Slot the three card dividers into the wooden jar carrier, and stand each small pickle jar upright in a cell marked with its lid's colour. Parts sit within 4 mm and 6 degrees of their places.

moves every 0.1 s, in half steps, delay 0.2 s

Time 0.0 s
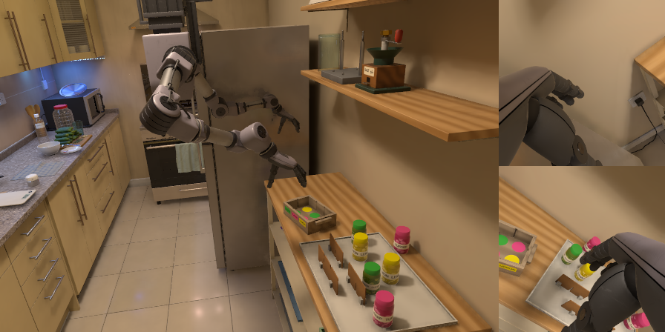C522 R520631537500600500599500514096t515488623i526605624m505606625r484606622l460602603e429552496 L546650758500600500401500486096t515512623i526395624m505394625r484394622l460398603e448600722

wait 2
Rr501490501l500498501
Rr504458494l505476507
Rr505436467l511447495
Rr504447447l512439468
Rr501475456l508459453
Rr500495477l502487464
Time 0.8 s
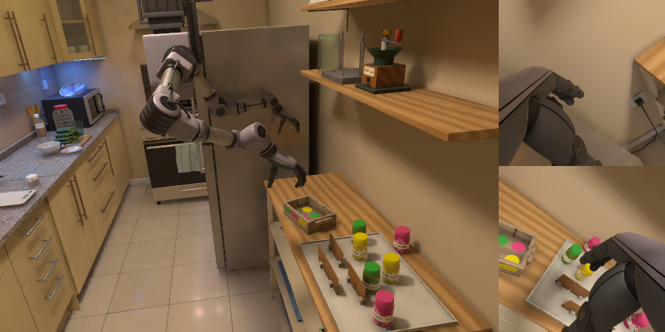C522 R520631537500600500599500513096t515488623i526605624m505606625r487565615l466577610e429552496 L546650758500600500401500487096t515512623i526395624m505394625r484394622l460398603e448600722

Rr500499493l499501484
Rr500500495l500501494
Rr500501496l500500496 B498498502
B493492509
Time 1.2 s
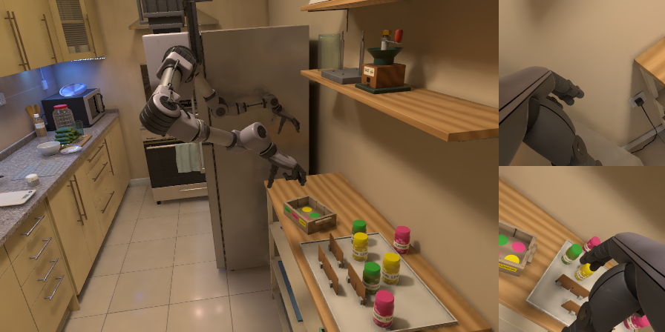C522 R520631537500600500599500513096t515488623i526605624m505606625r489539570l473537564e429552496 L546650758500600500401500487096t515512623i526395624m505394625r484394622l460398603e448600722

B487483518
B480474526
B474466534
B469460541
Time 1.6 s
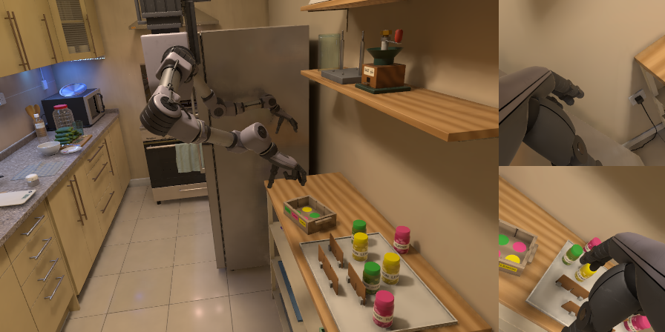C522 R521631536500600500599500516096t515488623i526605624m505606625r489540566l473537560e431552493 L541650758500600500401500484096t515512623i526395624m505394625r484394622l460398603e444600720

B464453548
B461448553
B459445556
B459444557
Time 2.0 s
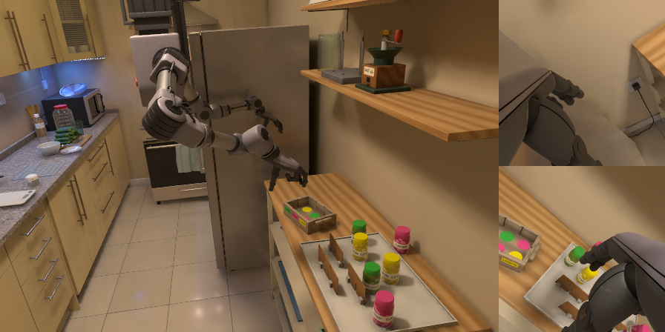C522 R521631531500600500596500527096t515488623i526605624m505606625r489540566l473537560e437552478 L516650754500600500404500473096t515512623i526395624m505394625r484394622l460398603e424600705

B459444556
B458444557
B460447554
B463452550
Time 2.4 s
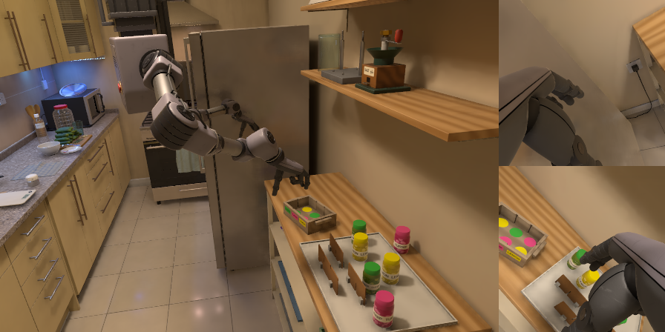C522 R523631524500600500591500542096t515488623i526605624m505606625r489540566l473537560e448552459 L482650743500600500409500458096t515512623i526395624m505394625r484394622l460398603e399600680

B468458544
B472463538
B478472529
B484479521
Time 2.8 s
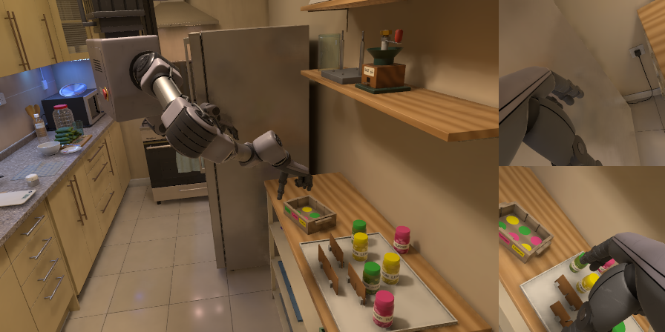C522 R526631519500600500583500555096t515488623i526605624m505606625r489540566l473537560e462552443 L453650729500600500417500445096t515512623i526395624m505394625r484394622l460398603e380600655

B491488512
hold
hold
hold
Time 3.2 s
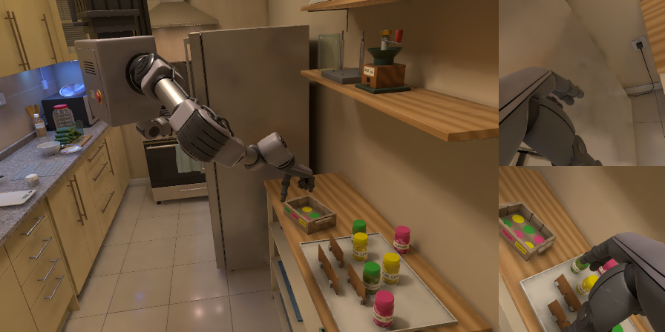C522 R528631516500600500580500560096t515488623i526605624m505606625r489540566l473537560e468552436 L441650721500600500420500440096t515512623i526395624m505394625r484394622l460398603e373600642

hold
hold
hold
R500502500e500502500 L500502500
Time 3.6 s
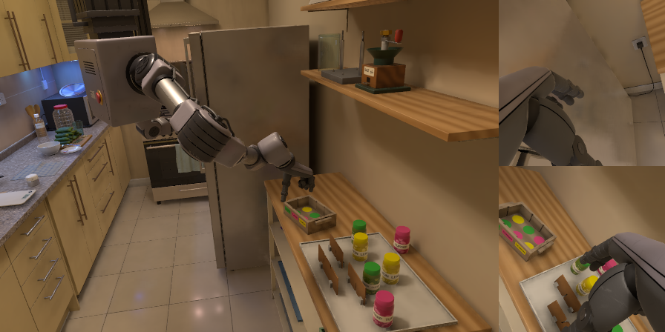C522 R528631516500600500580500560096t515488623i526605624m505606625r489540566l473537560e468552436 L441650721500600500420500440096t515512623i526395624m505394625r484394622l460398603e373600642

R500514500e500514500 L500514500e500514500
R500530500e500530500 L500530500e500530500
R500546500e484568502 L500546500e500542500
R500554502e466600504 L500554500e502544500
R499554502e470592505 L500552500e502544500
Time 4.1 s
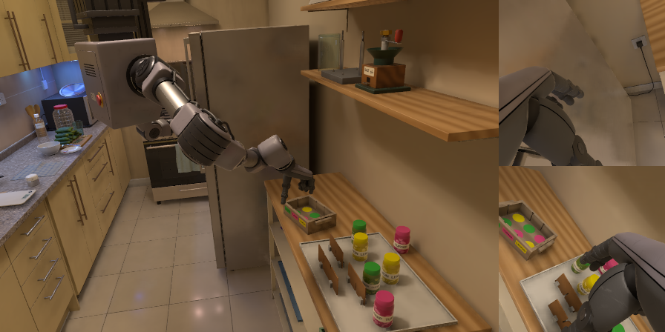C522 R528634516500600500580500560096t515488623i526605624m505606625r489540566l473537560e468555436 L441653721500600500420500439096t515512623i526395624m505394625r484394622l460398603e373603642

R500546500e490560502 L500546500e500544500
R502540500e502540500 L500542500e500542500
R500538500e506532499 L500538500e498542500
R498532500e528496495 L498530500e496542501
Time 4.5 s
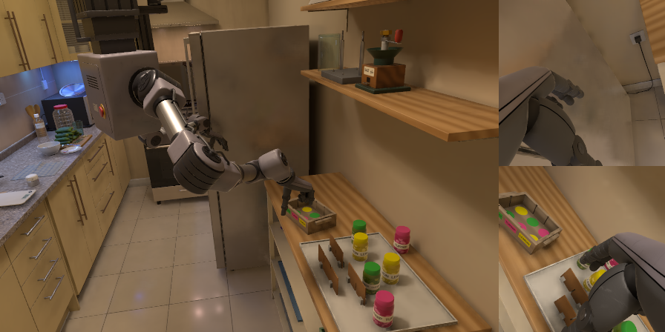C522 R527645516500600500580500560096t515488623i526605624m505606625r489540566l473537560e463572437 L441664721500600500420500440096t515512623i526395624m505394625r484394622l460398603e373612642

R500516500e538470495 L500516500e496528501
hold
hold
hold
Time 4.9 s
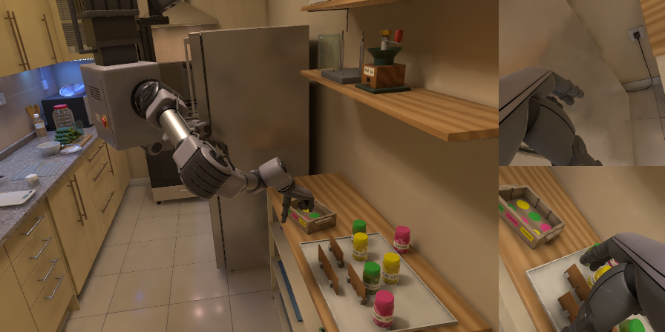C522 R527651516500600500580500560096t515488623i526605624m505606625r489540566l473537560e468573436 L440671721500600500420500439096t515512623i526395624m505394625r484394622l460398603e373620642

hold
R514514488500504500500t500501500i500499500m500499500
R528530479500508500500t500504501i500496501m500495500 L500500500
R538544470500520500500t500508501i499492501m500492500
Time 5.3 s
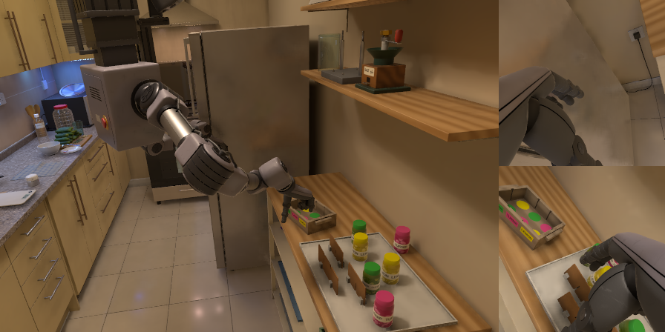C522 R528651516500600500580500561096t515488623i526605624m505606625r489540566l473537560e468572436 L441670721500600500420500439096t515512623i526395624m505394625r484394622l460398603e373620642

R545548464500530500500t500510501i499490501m500489500
R549552464500536500500t500511501i499489500m500489500
R551554463500538498500t500511500i499490500m500489500
R549554464500538498500t500511500i499490500m500489500
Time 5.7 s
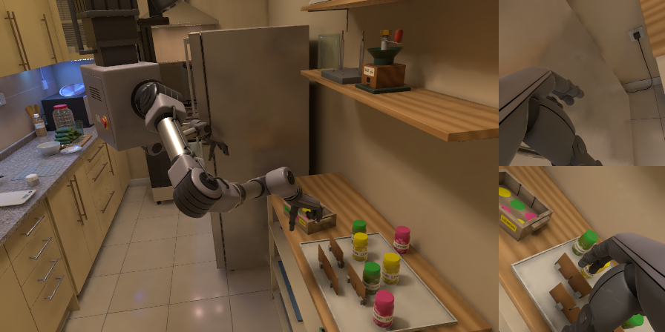C522 R535659510499600500587500550087t515495624i525597626m505599625r489540566l473537560e459590440 L441670721500600500420500439096t515512623i526395624m505394625r484394622l460398603e373620642

R546552462498536499500t500511500i499490500m500489500
R545548464498532499500t500511500i499489500m500489500
R540542470500524498500t500511500i499489500m500489500
R531532476500514498500t500504500i500498500m500498500
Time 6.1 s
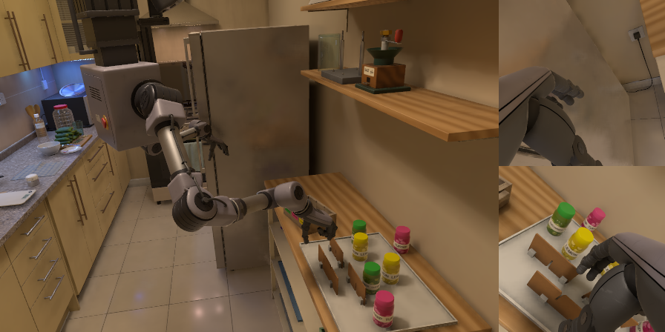C522 R545670503499600501597501526061t515508624i524584626m505585625r489540566l473537560e454606451 L441670721500600500420500439096t515512623i526395624m505394625r484394622l460398603e373620642

R521520483t501517497i499492499m500491498r500500498l500501498
R510510491t500499500i500498500m500498500r500500499l500501500
R503504497500502500500t500501500r500500501
Ri500501500r500500501l500500501
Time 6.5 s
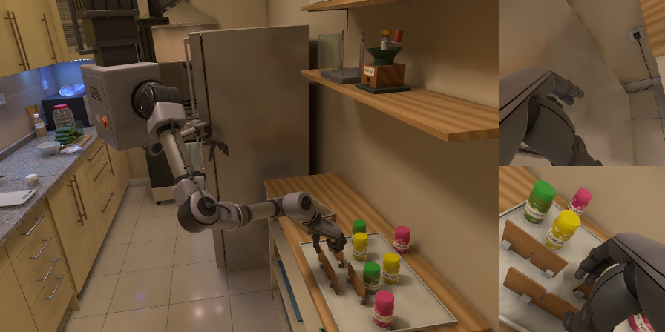C522 R551677498500600500599500514042t515519624i523576626m505576625r489540566l473537559e455611458 L441670721500600500420500439096t515512623i526395624m505394625r484394622l460398603e373620642

hold
R500502500t500501500i500497500m500498500
R500516500t500504500i500495500m500495500
R500532500t500505500
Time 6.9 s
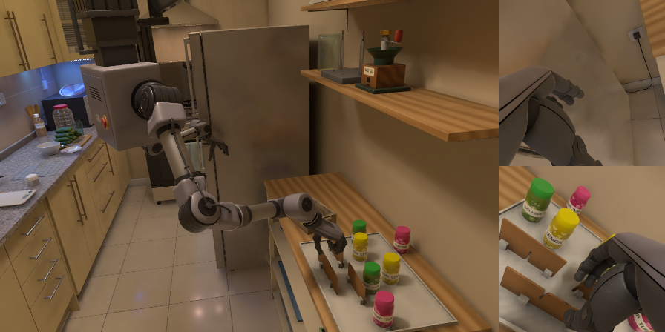C522 R552677498500600500599500513039t515520624i523573625m505574625r489540566l473538560e456612458 L441670721500600500420500439096t515512623i526395624m505394625r484394622l460398603e373620642

R500544500t500505500i499494500m500495500
R500546502t500504500i500495500m500495500
R500538502498500499500t500504500i500495500m500495500
R500528500t500504500i499494500m500495500
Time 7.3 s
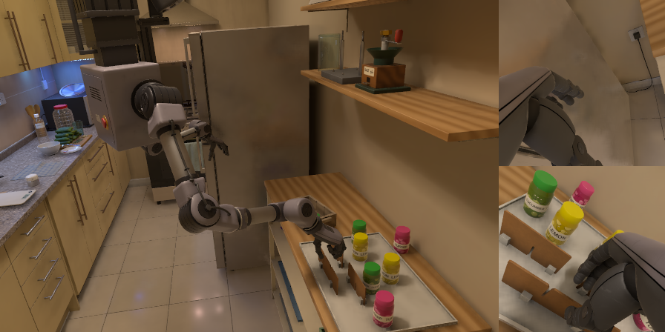C522 R552683498499600500599500514029t515524624i522568625m505569625r489540566l473538560e455615462 L441670721500600500420500439096t515512623i526395624m505394625r484394622l460398603e373620642

Rt500504500i499495500m500495500
Rt500504500i499494500m500495500
R500500500t500504500i499494500m500495500
Rt500504500i499494500m500495500
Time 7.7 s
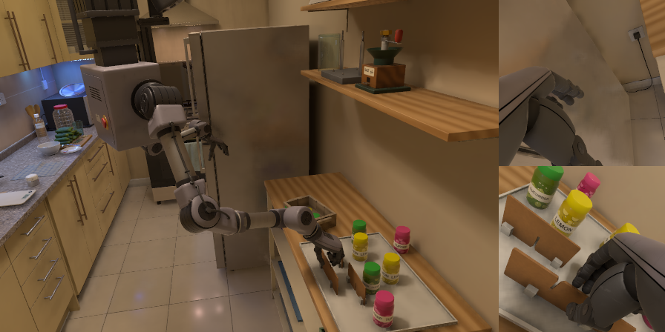C522 R552689498500600499599500514018t515529624i522561626m505563625r489540566l473538560e454618466 L441670721500600500420500439096t515512623i526395624m505394625r484394622l460398603e373620642

Rt499504500i499494500m500495500
Rt499505500i499494500m500495500
Rt500505500m500495500
Rt500505500m500495500
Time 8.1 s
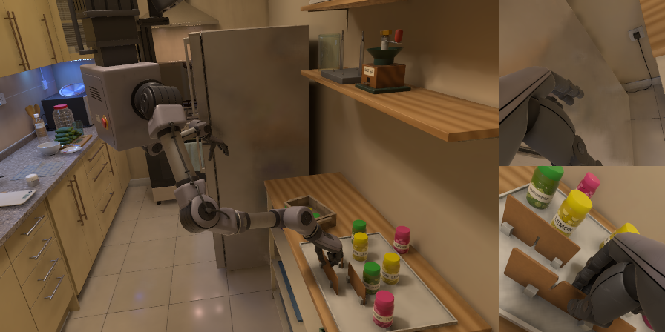C522 R552689498500600499599500514007t515533624i521555626m505557625r489540566l473538560e454618467 L441670721500600500420500439096t515512623i526395624m505394625r484394622l460398603e373620642

Rt500501500i500497499m500499500
Rt502516494i499489496m500493496r500500498l500500499
Rt504531485i498481492m500487491r500500497l500500497
Rt506540476i498476488m500482488
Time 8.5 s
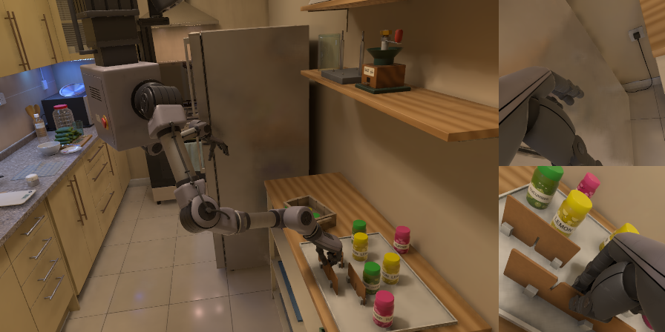C522 R552689498500600499599500514001t515536625i521552626m505552626r489540566l473538560e454618467 L441670721500600500420500439096t515512623i526395624m505394625r484394622l460398603e373620642

R500498500t506539477r500500497
R500488500t507539477i498475487m500482489r500500497l500500498
R500476498l500500498
R500468498r500500497l500500498
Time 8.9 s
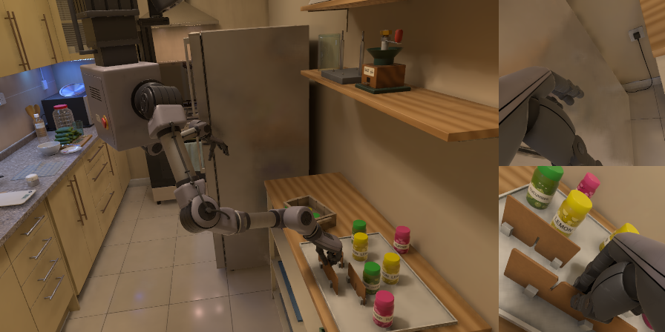C522 R552689498500600500599500513000t514539624i521550626m505551624r489540563l473538557e454618466 L441670721500600500420500439096t515512623i526395624m505394625r484394622l460398603e373620642

R500462502l500500498
R500448516r500501497l500501498
R500436535
R499442566500498500500r500501498l500501498
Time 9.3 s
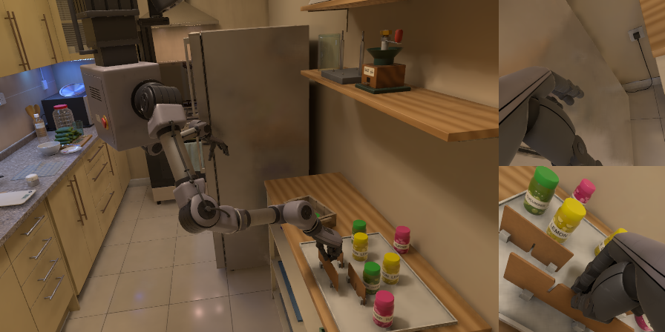C522 R552683498500600499599500513000t514539624i521550626m505551624r489540559l473538554e454615462 L441670721500600500420500439096t515512623i526395624m505394625r484394622l460398603e373620642

R499454597500494500500
R496472612500490500500
R498482618500486498500r500501499l500501499
R499492615499486496500
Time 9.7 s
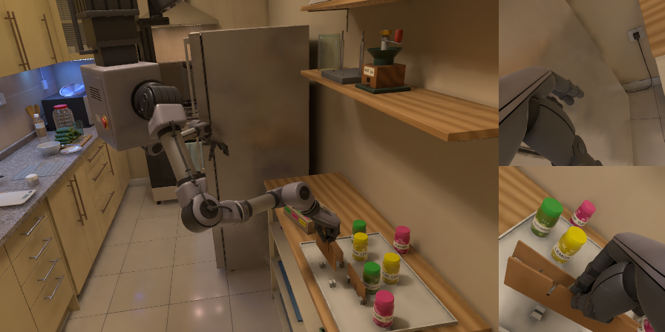C522 R552672510501600499599500515000t514539624i521550626m505551624r488541557l473539552e456617466 L441670721500600500420500439096t515512623i526395624m505394625r484394622l460398603e373620642

R498496618499484496500
R496500620499484496500
R497500616497486497500
R498500618497486497500
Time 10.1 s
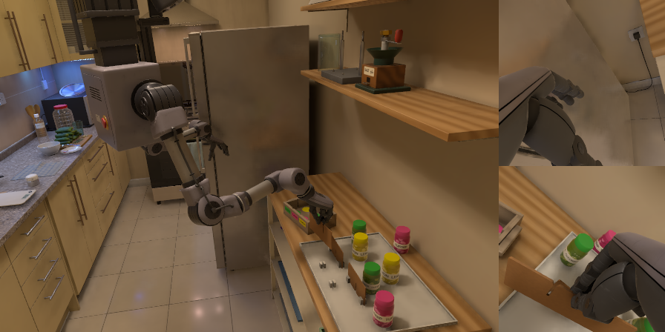C522 R551669535503600499597498525000t514539624i521550626m505551624r488542556l472540551e455627490 L441670721500600500420500439096t515512623i526395624m505394625r484394622l460398603e373620642

R498500618499484496500
R498500618499484496500
R497500614499486496500
R497500616499486496500
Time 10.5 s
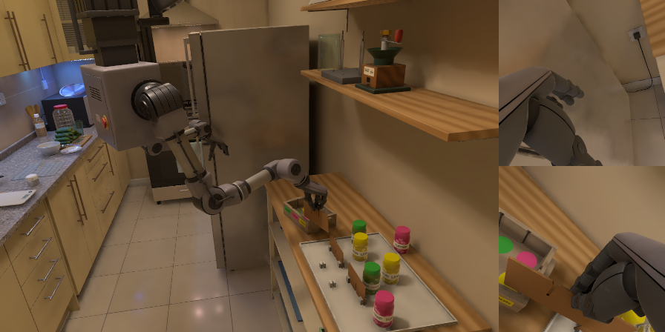C522 R551669559505600498593496536000t514539624i521550626m505551624r488542556l472540551e454629514 L441670721500600500420500439096t515512623i526395624m505394625r484394622l460398603e373620642

R497500606499488496500
R498500593
R498500577500496498500
R501500553t509539477m500483490r500501499
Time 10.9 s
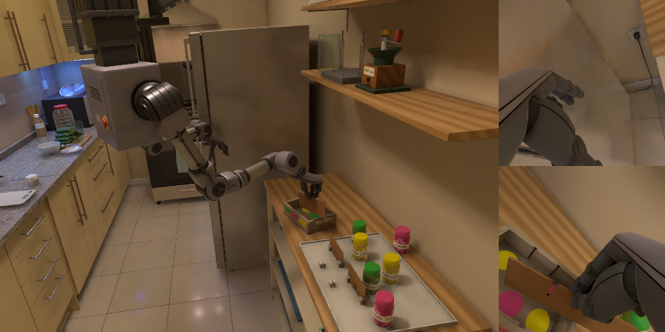C522 R551669582508600497589494545000t514539624i521550626m505551624r488542556l472540551e455626533 L441670721500600500420500439096t515512623i526395624m505394625r484394622l460398603e373620642

R500500535
R500500516
hold
hold
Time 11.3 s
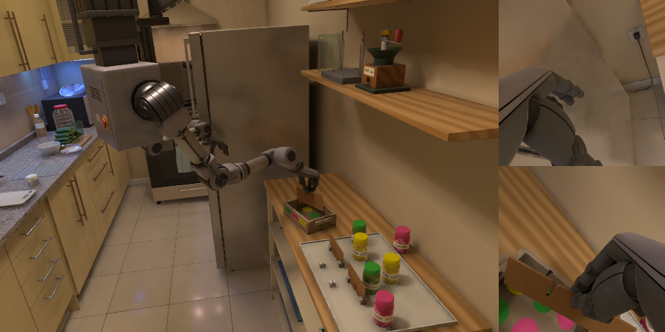C522 R551669595509600497588494546000t514539624i521550626m505551625r488543555l472540551e456622542 L441670721500600500420500439096t515512623i526395624m505394625r484394622l460398603e373620642

hold
R502504500502502501500
R504508499505504503500
R504510499507506502500
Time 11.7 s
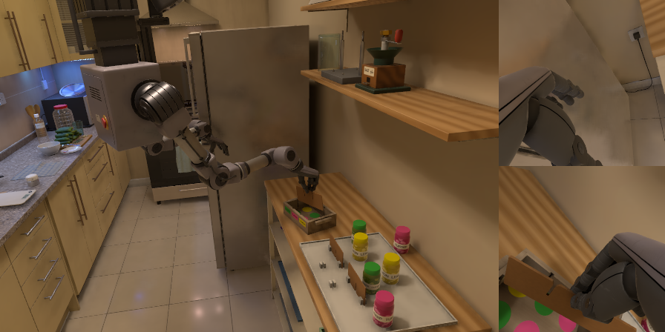C522 R551669595509600497589493546000t514539624i521550626m505550625r488543555l472540551e456621543 L441670721500600500420500439096t515512623i526395624m505394625r484394622l460398603e373620642

R503510497507506502500
R501510498507504504500
R503510497505504503500
R502514500
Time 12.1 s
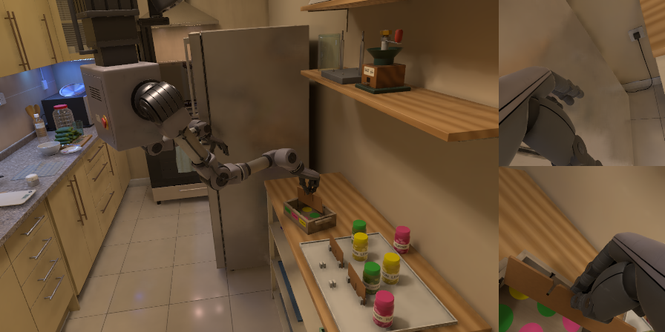C522 R551671595507600502590493542000t514539624i521550626m505550625r488543555l472540551e457621542 L441670721500600500420500439096t515512623i526395624m505394625r484394622l460398603e373620642

R500516502
R499514504502500501500
R499510504
R498510500504500501500
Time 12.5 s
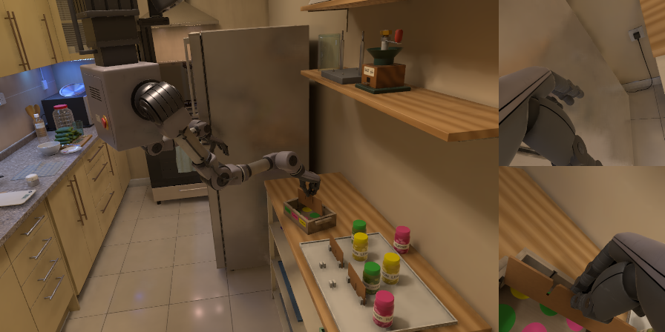C522 R551674595506600503591494541000t514539624i521550626m505550625r488543555l472540551e458621542 L441670721500600500420500439096t515512623i526395624m505394625r484394622l460398603e373620642

R500512498504500501500
R501516496505500503500
R503516495505500503500
R503510495505500503500
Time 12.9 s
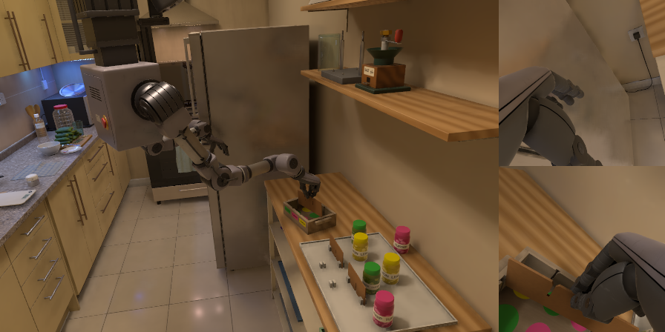C522 R551676596505600506591493541000t514539624i521550626m505550624r488543555l472540551e458621541 L441670721500600500420500439096t515512623i526395624m505394625r484394622l460398603e373620642

R501506496
hold
hold
R498486500t509540476m500485491
